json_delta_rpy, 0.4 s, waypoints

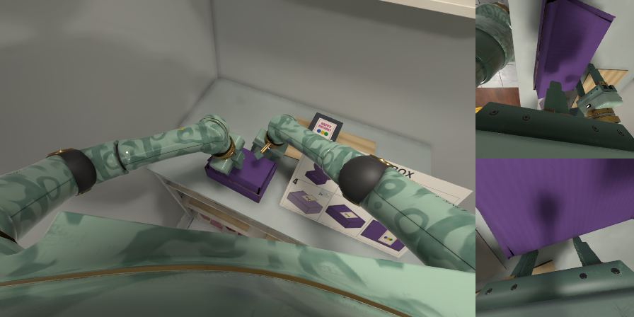R 505 -26 73, 11 22 -97, 33 91 25, 68. L 391 51 174, 16 -29 -94, 91 -32 25, 0. Base. Head 8 60. Camera 82 10 753, 50 7 -86, 14 -99 0

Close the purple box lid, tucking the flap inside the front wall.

{"right": {"position": {"x": -0.1, "y": 0.0, "z": 0.0}}, "left": {"position": {"x": 11.5, "y": -3.5, "z": 2.1}, "rotation": {"roll": -0.5, "pitch": 3.4, "yaw": -1.0}}, "base": {"forward": 0.1, "left": 0.1, "turn_left": 0.0}, "head": {"pan": -0.2, "tilt": -0.1}}
